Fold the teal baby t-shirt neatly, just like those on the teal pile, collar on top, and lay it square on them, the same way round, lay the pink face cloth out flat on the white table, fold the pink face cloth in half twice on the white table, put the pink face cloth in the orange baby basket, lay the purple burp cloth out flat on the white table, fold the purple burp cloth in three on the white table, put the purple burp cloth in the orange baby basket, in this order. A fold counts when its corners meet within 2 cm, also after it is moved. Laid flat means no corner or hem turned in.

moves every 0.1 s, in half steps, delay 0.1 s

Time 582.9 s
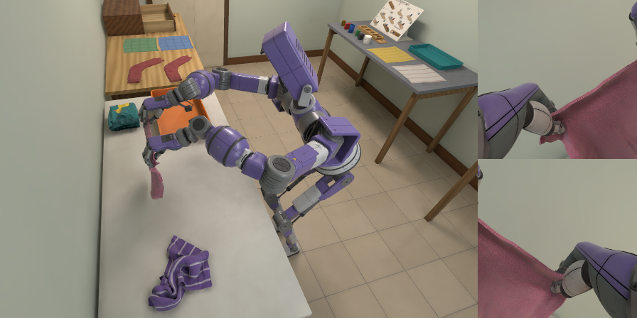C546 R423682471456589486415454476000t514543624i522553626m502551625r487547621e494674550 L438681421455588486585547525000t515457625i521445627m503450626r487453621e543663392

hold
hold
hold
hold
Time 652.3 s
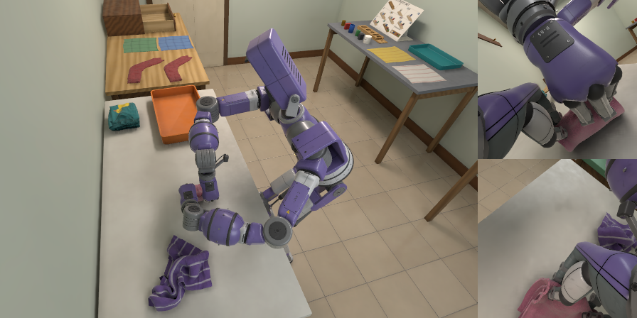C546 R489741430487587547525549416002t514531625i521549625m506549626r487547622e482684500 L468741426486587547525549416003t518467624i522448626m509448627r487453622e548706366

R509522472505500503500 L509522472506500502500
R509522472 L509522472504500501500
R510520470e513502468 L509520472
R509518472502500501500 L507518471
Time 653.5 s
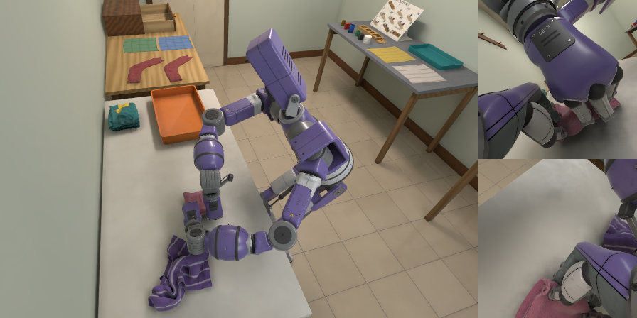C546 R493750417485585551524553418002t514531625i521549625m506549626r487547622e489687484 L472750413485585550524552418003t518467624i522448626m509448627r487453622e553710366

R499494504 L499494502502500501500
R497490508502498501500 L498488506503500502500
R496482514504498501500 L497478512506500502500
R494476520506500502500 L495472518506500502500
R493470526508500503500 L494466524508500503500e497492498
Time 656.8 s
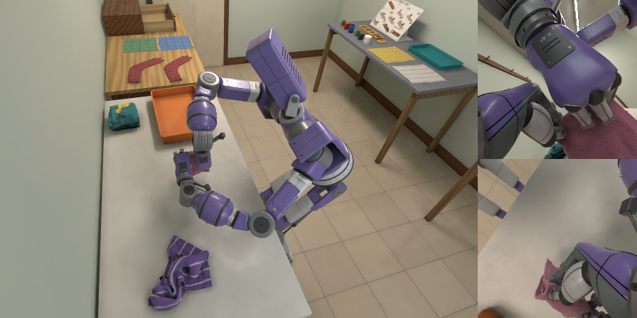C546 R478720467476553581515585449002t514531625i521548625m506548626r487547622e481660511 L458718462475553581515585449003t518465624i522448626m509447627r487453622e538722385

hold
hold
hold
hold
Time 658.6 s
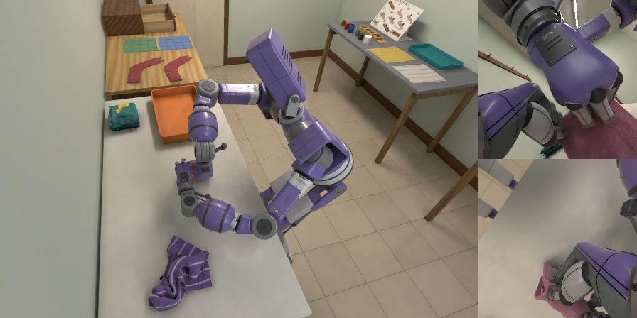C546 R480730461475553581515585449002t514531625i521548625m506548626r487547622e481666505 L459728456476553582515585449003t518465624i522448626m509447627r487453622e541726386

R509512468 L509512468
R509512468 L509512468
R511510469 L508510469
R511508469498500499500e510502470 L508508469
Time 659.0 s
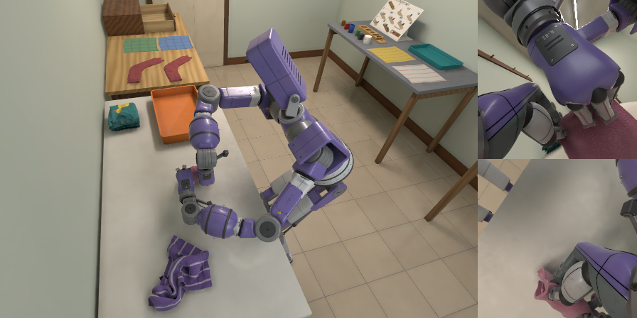C546 R482732454475553581515585449002t514531625i521548625m506548626r487547622e482668498 L461730450476553582515585449003t518465624i522448626m509447627r487453622e544725384

R508508469 L510508470498500499500
R508508469497500501500 L511508469
R511508469497500501500 L509510468498500499500
R510508470497500501500e508518477 L508510469496500499500
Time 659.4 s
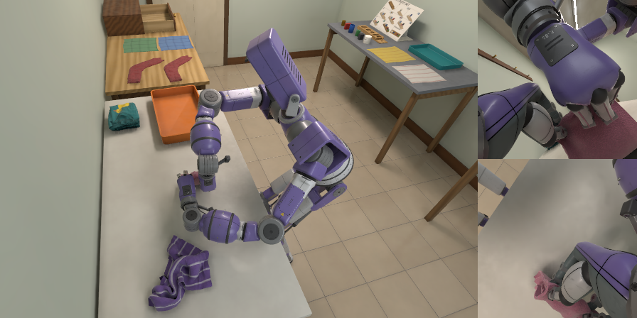C546 R484734448476554580515584448002t514531625i521548625m506548626r487547622e484669492 L463732443477554581515584449003t518466624i522448626m509447627r487453622e546725381

R510510470496500499500e506530480 L507512471496500499500
R510512470494500498500e504538486 L509512472494500498500
R509512472492500497500e504538491 L509512472492500497500
R509512472492500497500 L509510472492500497500
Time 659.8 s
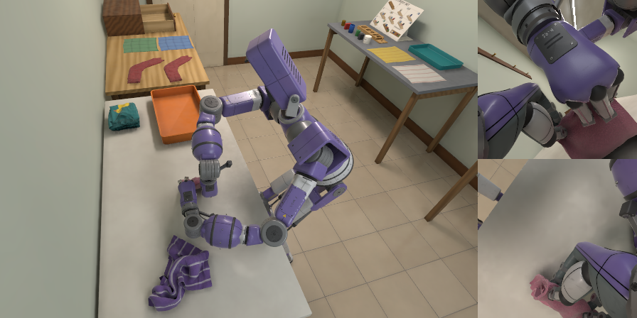C546 R486736442476558578516582445002t514531625i521548625m506548626r487547622e486675488 L465734437477557579516582445003t518466624i522448626m509447627r487453622e548724379

R509512472489500498500 L507512471491500496500
R509514472489500498500e504522493 L509516472489502498500
R507514474489500498500e504532493 L507514474489502498500
R507516474489500495500 L507516474488500497500
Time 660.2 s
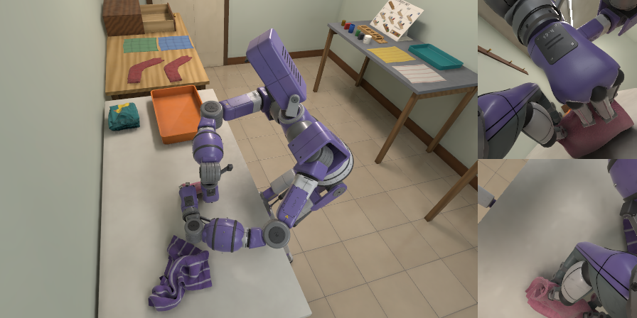C546 R488739436478563574518577439002t514531625i521548625m506549626r487547622e487680486 L467737431478563575517578440003t518466624i522449626m509447627r487453622e550722376

R507516474488500497500 L506516476488500497500
R507516474488500497500 L506518476488500497500e505482484
R509518475486500496500 L506518476486500496500e505482484
R507518474486500496500 L506518476486500496500
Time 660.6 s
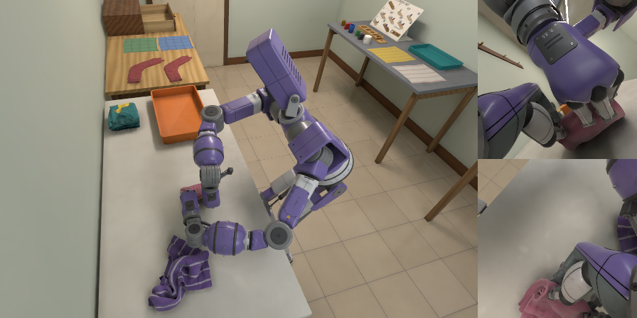C546 R489743430480570568520571433002t514532625i521548625m506549626r487547622e488684485 L468741426480570569519572433003t518466624i522449626m509448627r487453622e551720373

R506518476486500496500 L508520477486500496500
R508516477486500496500 L506518476486500496500
R508518477486500496500 L505518477486500496500
R507516478488500497500 L507518478488500497500
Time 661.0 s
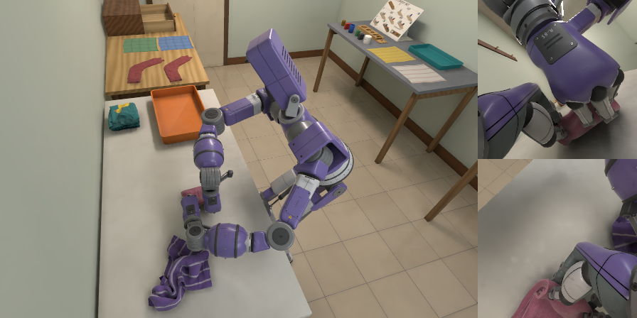C546 R491747424482577561522564426002t514532625i521549625m506549626r487547622e488687485 L469745420482577562522564426003t518466624i522449626m509448627r487453622e552717371

R505514482489500498500 L506516483489500498500
R504512486491500499500 L504512486492500497500
R504508491492500497500 L501508491494500498500
L501504496
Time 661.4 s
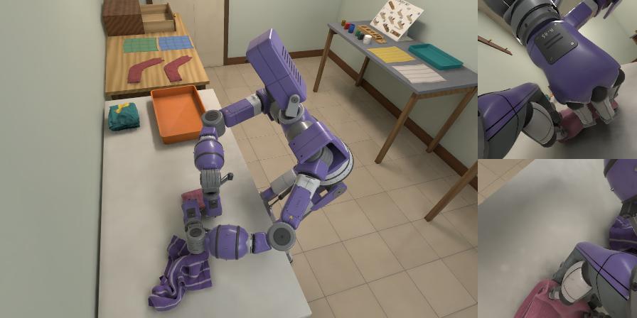C546 R492750421483581556523558422002t514532625i521549625m506549626r487548622e489690485 L471749417484581556523559422003t518466624i522449626m509448627r487453622e553716369

R501502498 L501500498498500499500
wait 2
Rt505537484 Lt502466485i496522489
Rt503528489i499488494m499494495r500504500 L500500500499500502500t500475491i497514494m496508495r500496500
R498500499498500499500t501510496i500504499m498508499r500514501 L499500497497500501500t498492497i499498499m496497498r500487500
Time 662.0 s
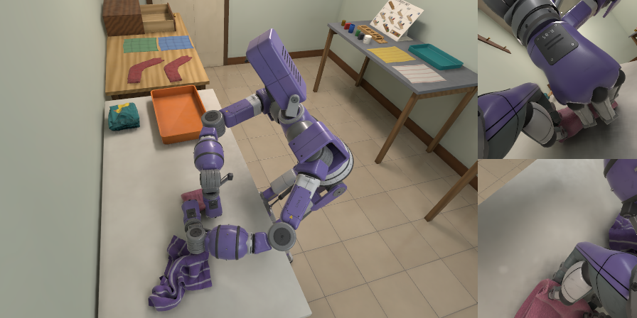C546 R492750420484582555523557421002t514532625i521549625m506549626r487548622e489690485 L471749416484582555523558422003t518466624i522449626m509448627r487453622e553716369

R499500497t500497499i499514500m499515499r500516500 L499500497496500499500t498504500i500487500m497488499r500485501
R501500496496500499500t500494500i498515500m499514499r501510499 L501500496496500499500t500506500i503486499m498488499r501491499
R502500494496500499500t501493500i498513499m500511499r500507499 L502500494496500499500t499508501i502487499m498489499r501492500
R503500492496500499500i499506500m500504500 L503500492t500505500i501494499m499495499
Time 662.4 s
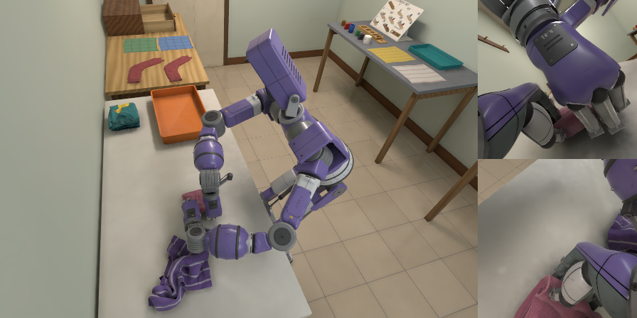C546 R492750420484583553524556420016t514531624i522561625m504563625r487562622e489691486 L471749416484583553523556420015t515469624i521439626m505438626r487439622e553715369

R504500491t500499500i499501500m501500500r500503500 L504500491498500499500t500501500i500499500m500499500
R502500489498500499500m500498500 L504500491498500499500
R502498489t500501500 L502500489498500499500t500497500i499498501m500499501r500501500
R502498489498500499500 L502498489498500499500t500492499i500501500m500501500r500503500
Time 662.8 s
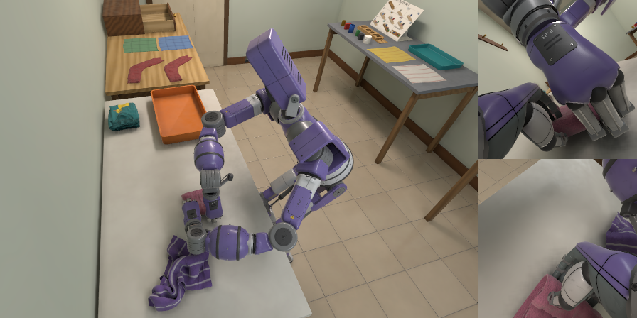C546 R493750418484584552524554419024t515527624i521566625m504566625r487566621e489691485 L472749414485584552524554419024t515473624i521433625m504434625r488434622e554714368

R502498489 L503498488t499500500r500499500
R502500489 L505500489t500502500i500502500
R505500489 L505500489
R505498489 L502498489
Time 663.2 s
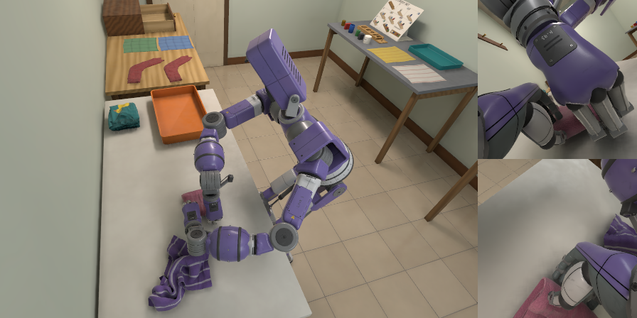C546 R493750416485585551524553419023t515528624i520566625m504566625r488566621e490691483 L472749412485585551524553419021t515470624i521434625m504434625r488434622e554714367

R502498489 L502498489
R502498489 L502498489
R503498488 L505498489
R505496489 L505498489
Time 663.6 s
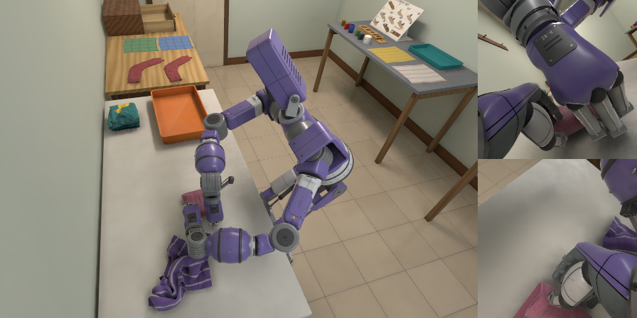C546 R494750413485585551524553419023t515528624i520566625m504566625r488566621e491691481 L473748409485585551524553419023t515472624i521434625m504434625r488433622e555713367

R504496491 L504498491
R501496491 L501498491e502490494
R501498491 L501496491e502490494
R502498494
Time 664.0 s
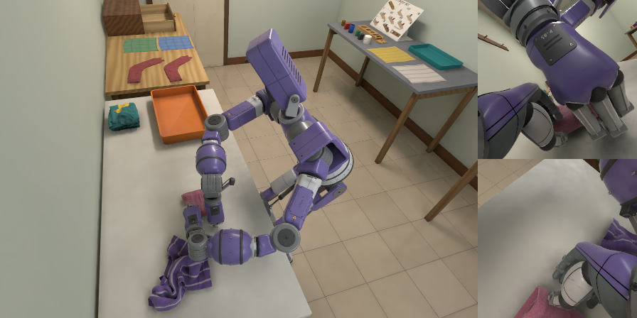C546 R494749411485585551524553419023t515528624i520566625m504566625r488566621e493690479 L473748407485585551524553419023t515472624i521434625m504434625r488433622e555712366

R502498497 L501498496
R501500498 L501500498
hold
hold
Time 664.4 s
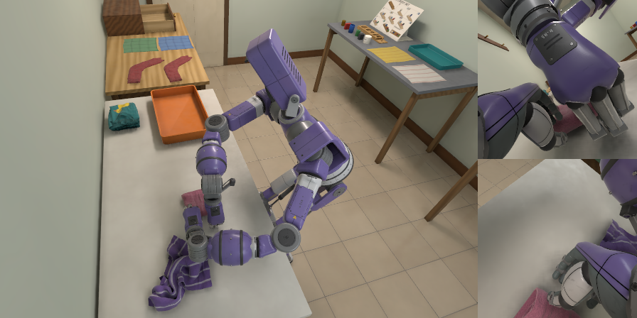C546 R495749410485585551524553419023t515528624i520566625m504566625r488566621e493690478 L474747406485585551524553419023t515472624i521434625m504434625r488433622e555712366

hold
R500490500496502499500t500494500i501506500m500506500r500507500 L502488497498500499500
R500478500494502498500t500491500i501509500m500509500r500510500 L502476494496498499500
R499464502489504498500r500508500 L504460491496496499500
R499458502486506496500i500504500e480480527 L504454491496496499500
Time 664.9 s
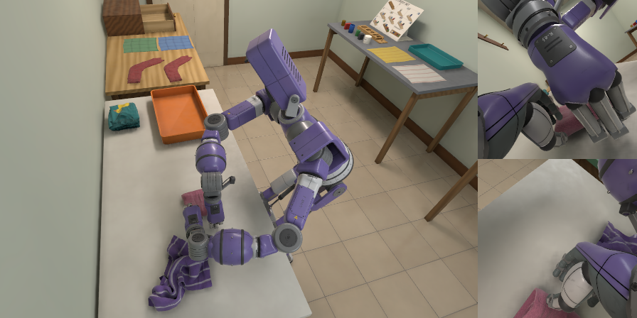C546 R495746410486586549524551417036t515522624i521573625m504572625r488574622e492690479 L474744405485586549525552418023t515472624i521434625m504434625r488433622e556711365

R497458505482508495500 L503454492494494498500
R493464510480510494500e472482546 L499460497492492497500
R486470522479514496500 L496470499493488496500
R478472531479516496500 L493474500494488498500
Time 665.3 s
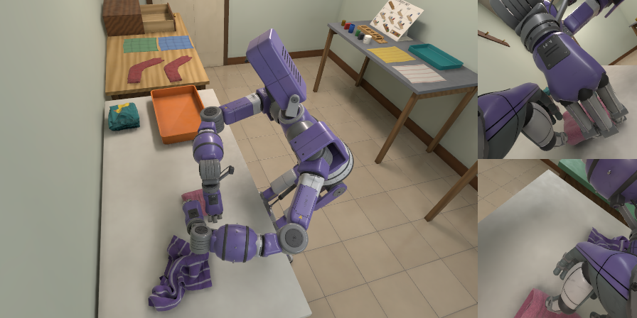C546 R494738411491592537520538410040t515519624i521575625m504575625r488575622e487686486 L474735404484588544530547417023t515472624i521434625m504434625r488433622e559706361

R470476543479518496500 L489478498494488498500
R467480550481520497500 L488480497492486497500
R463482557481520497500 L488484497493486496500
R461486560479520499500 L487484498493486496500
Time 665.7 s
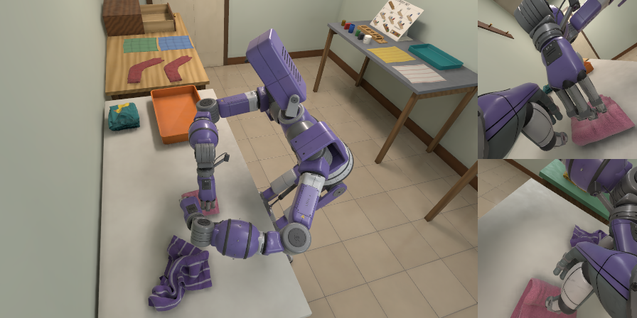C546 R488733420498597524508524403040t515519624i521575625m504575625r488575622e482687503 L472731403481591538539542418023t515472624i521434625m504434625r488433622e560703360

R461490560479520499500e493510595 L487488498493486496500
R461494560479520499500e499510597 L485490497492486497500
R465498558480518501500 L487492498494486498500
R467502555480516501500 L488494500495486497500
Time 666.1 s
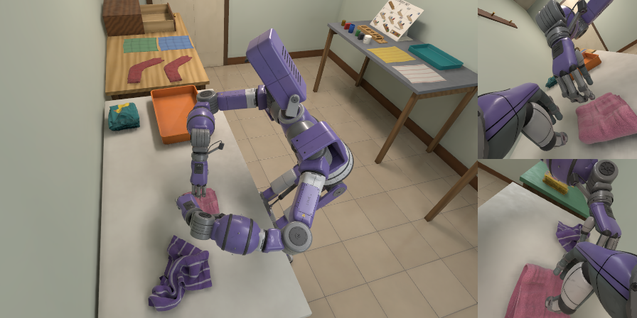C546 R480731432501600509494509401040t515519624i521575625m504575625r488575622e480689523 L469729402480593532548537420023t515472624i521434625m504434625r488433622e560700359

R467500555480516501500 L488492500495488497500
R467502555482514502500 L487494501495488497500
R466504559481514504500 L486494503495488497500
R466506559481514504500 L487494506495488497500
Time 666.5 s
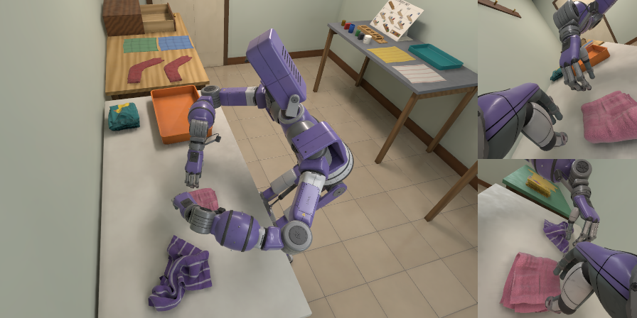C546 R473731442499600494483494402040t515519624i521575625m504575625r488575622e483693541 L466728402480594527556533424023t515472624i521434625m504434625r488433622e559698358

R465508561481514504500 L487494506495488497500e494484498
R464508563481516504500 L486496507495488497500
R463510564481514504500 L486496507495488497500
R465514565481514504500 L487498508495488497500
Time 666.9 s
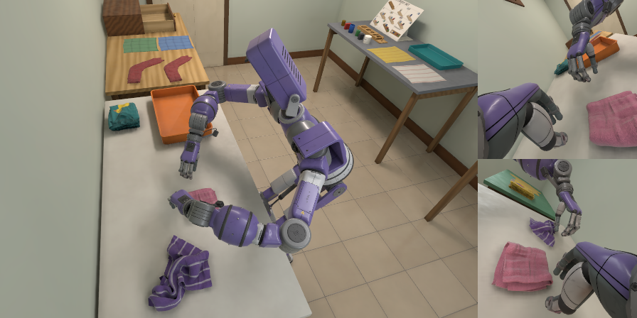C546 R466733455494598480473479406040t515519624i521575625m504575625r488575622e490696557 L464727403480596522563529428023t515472624i521434625m504434625r488433622e558696358

R468516560484512506500e542496561 L487498508497490498500
R473514552487510506500 L488500507499492497500
R479512539490508505500 L490500505499494497500
R484510528492506502500 L493500503498494499500
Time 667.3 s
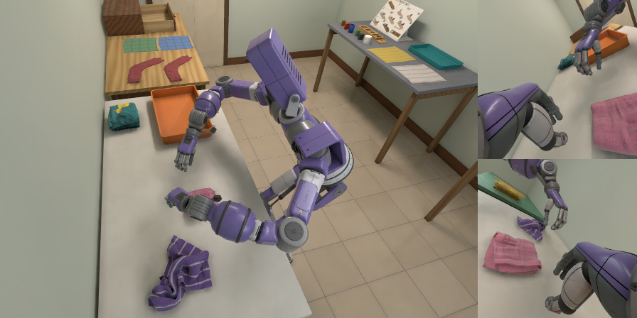C546 R459736466489595470466468411041t515519624i521575625m504575625r488575622e499696570 L461726405481596519568527432023t515472624i521434625m504434625r488433622e556695359

R490504515
L500500500
hold
hold
hold
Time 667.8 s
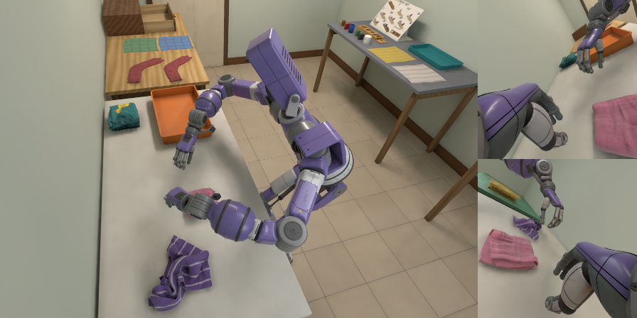C546 R458736469488594468465465413041t515519624i521575625m504575625r488575622e502696573 L460726405481597518570526433023t515472624i521434625m504434625r488433622e555694359

B497504500
B493511500
B488518499
R504498498501500503500 B484525499
R501500498 B481531498
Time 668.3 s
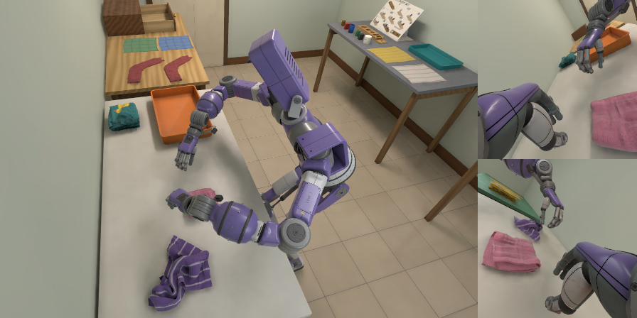C546 R461736466488594468465465413041t515519624i521575625m504575625r488575622e505696570 L464726403481597517570526433023t515472624i521434625m504434625r488433622e558694356

B480533498
B479534498
B479533499
B481530499
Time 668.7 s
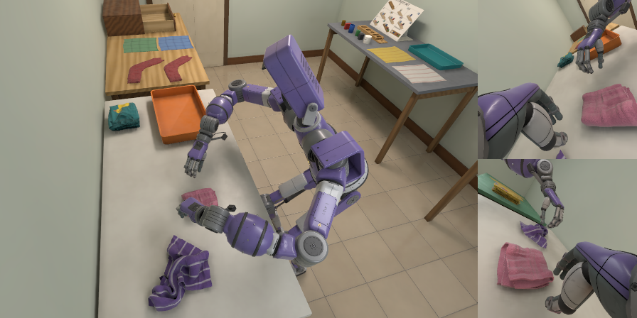C546 R473737456486594468465465413041t515519624i521575625m504575625r488575622e518696560 L475726393481597518569526433023t515472624i521434625m504434625r488433622e569694346

B484525499
B489518499
B494510499
hold
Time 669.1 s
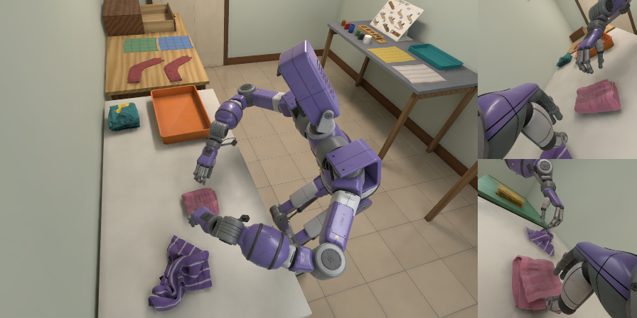C546 R483736448486594468465465413041t515519624i521575625m504575625r488575622e527696552 L485726384481597518569526433023t515472624i521434625m504434625r488433622e579694337

hold
hold
hold
hold
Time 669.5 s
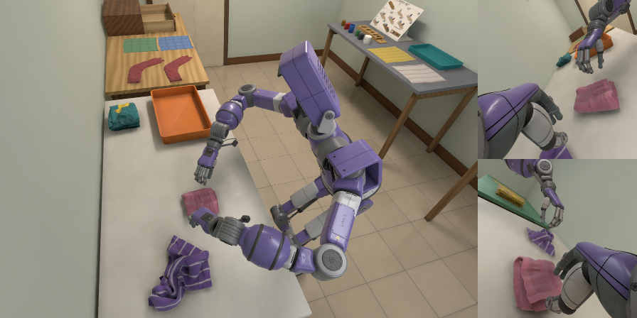C546 R483737448486594468464465413041t515519624i521575625m504575625r488575622e528696552 L485726384481597518569526433023t515472624i521434625m504434625r488433622e579694337

Rt500505500i500496500m500496500r500496500 L495500508502502501500t500504500i500497500m500496500r500497500
R503502499497500501500m500495500r500495500 L488500518503504502500
R504504498496500502500i500495500r500495500 L478502531505506503500t500503500i500497500
R504506498494500501500t500503500i500499500m500499500 L472502539504506505500
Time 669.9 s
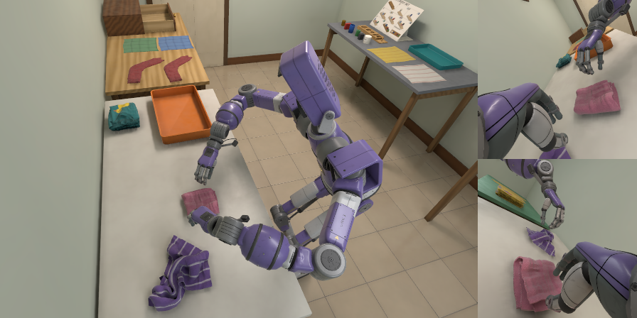C546 R483737448486594467465465413034t515522624i521572625m504572625r488572622e528696552 L484726386481596519568527432028t515475624i521432625m504432625r488431622e578695338

R507508497494500501500t501510498i500495499m500498499 L467504548506508506500
R507508497493500503500t500501500i500499500m500499500 L463506553507510507500
R508508495492500505500t501505499i500496500m500498500 L464508555509510508500
R508508495492500502500t500495501i500502501m500500501 L464508555509510508500
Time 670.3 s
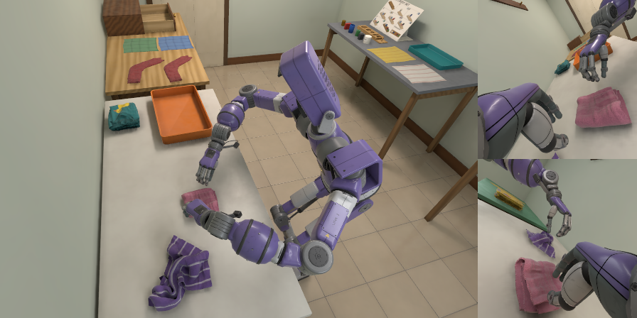C546 R484738447485592464465461415024t515529623i521568625m504569625r488570621e530697553 L477727395478595524563533429030t515476624i521431625m504430625r488431622e570699343

R508510495492500502500t500496501 L465510558507510507500
R507508497493500503500i500502500 L467510558508510505500e463514535
R508510495493500503500 L470512557510510507500e464514536
R508508495492500505500 L472512554509510508500
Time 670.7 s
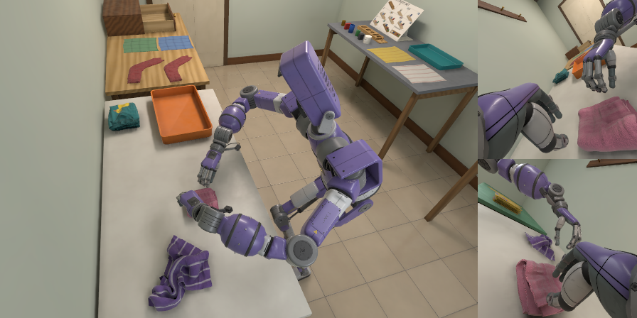C546 R486740446483589459466455417029t515525624i521569626m504569626r488570621e531699553 L470729408476592532556540427030t515476624i521431626m504430625r488431622e562703350

R508510495491500503500 L473514556509510508500
R507508497492500502500 L474514555508508505500
R507508497493500503500 L476518556508508505500
R508508495493500503500 L476524556510510507500
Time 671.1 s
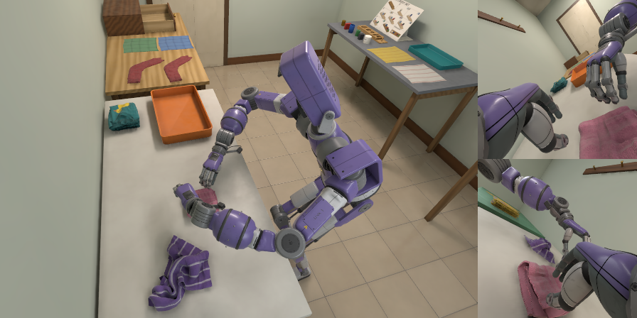C546 R487741445481586454467450420030t515524624i521569625m504569626r488570621e533701554 L464731419474588540548547426030t515476624i521431625m504430625r488431622e555707359

R509510494491500503500 L478530555510510507500
R508510495491500503500 L478532552510510507500
R508508495493500503500 L482534550508508505500
R507506497494500501500 L484530542507506504500
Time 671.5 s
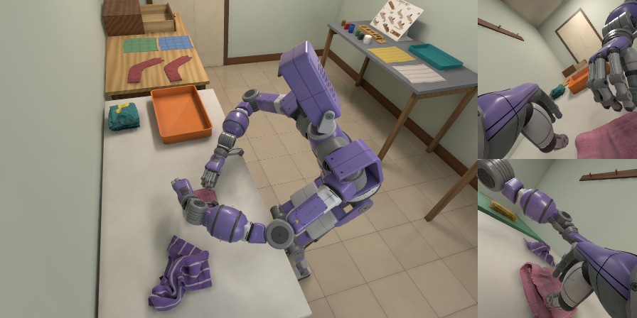C546 R489743444479583448468444423030t515524624i521569625m504569626r488570621e535705554 L459737431474584548541554427030t515476624i521431625m504430625r488431622e550712371

R505506496496500502500 L489524531505506503500
R503504499496500502500 L493518522503504502500
L497508512
L499502504502500501500
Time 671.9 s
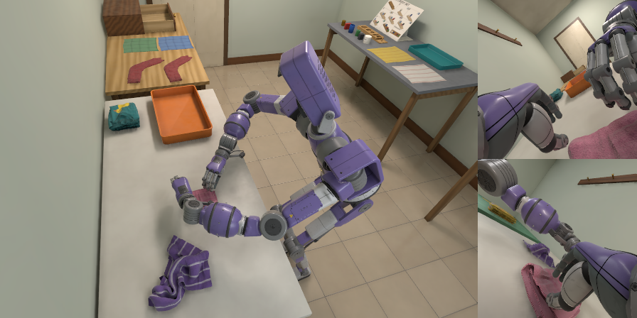C546 R490744443478581446469441425030t515524624i521569625m504569626r488570621e536707554 L457742438474581552536558427030t515476624i521431626m504430625r488431622e547714380

hold
hold
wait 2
R500502500 L500502500
R500506500 L498506499
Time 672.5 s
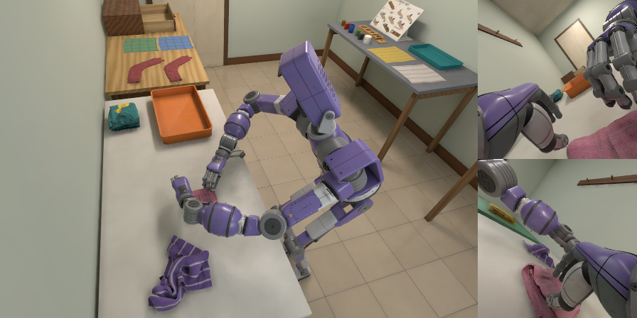C546 R490744443478581446469441425030t515524624i521569625m504569626r488570621e536707554 L457742439474581553536559428030t515476624i521431626m504430625r488431622e547715380

R500508500 L498510499
R500510500 L500512500
R500512500 L500514500
R500514500 L500516500
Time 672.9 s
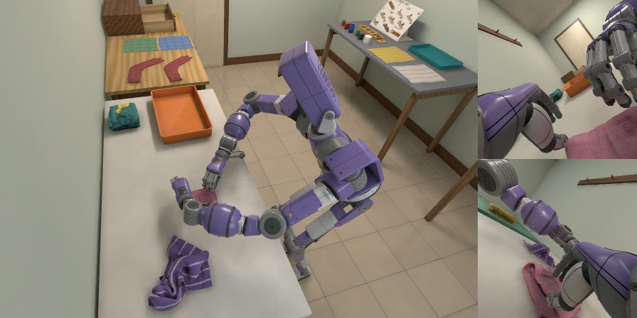C546 R490745443478581446469441425030t515524624i521569625m504569626r488570621e536707554 L457744439474581553536559428030t515476624i521431626m504430625r488431622e547715381

R498514499 L500518500
R498514499 L500518500498500499500
R500512500 L501516498
R500512500 L501512498
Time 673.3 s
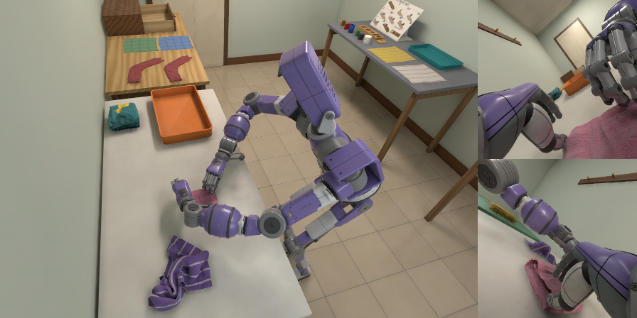C546 R489748443478581445469441425030t515524624i521569625m504569626r488570621e536708553 L457748439474581553536559428030t515476624i521431626m504430625r488431622e547716383

R500510500 L500510500
L498508499
R500504500
hold
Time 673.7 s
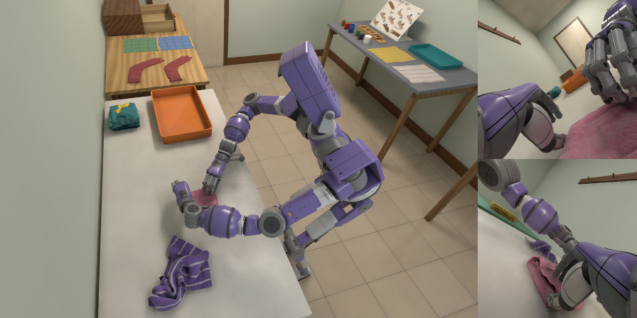C546 R489750443478581445469441425029t515525624i521569625m504569626r488570621e536709553 L457750439474581552536558427029t515475624i521431626m504430625r488431622e547716383

R500502500
Rt500499500 Lt500502501
hold
Rt500498500 Lt500503501
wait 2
R498500499 L502500501
R497498501 Lt500503500
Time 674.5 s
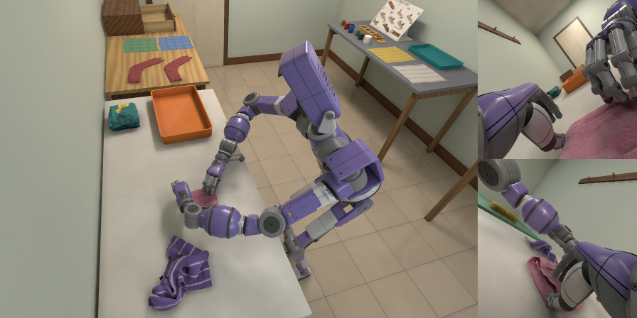C546 R490750443478581446469441425029t515525624i521569625m504569626r488570621e536709553 L457750438474581552536558427029t515475625i521431625m504430625r488431622e546716383

R496498499t500498501 L502500501
R496500499 L503500502t501503500
R494500498 L506500502
R494502498t499498500 L506500502e505500489
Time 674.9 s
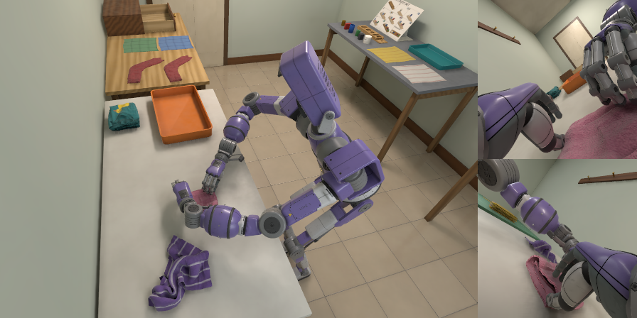C546 R489750443478581446469441425030t515524625i521569625m504569626r488570621e536708553 L457749439474581552536558427030t514476624i521431625m504430625r488431622e547717383

R494502498 L504502501
L504502501
R496500499
L502500501t501501500
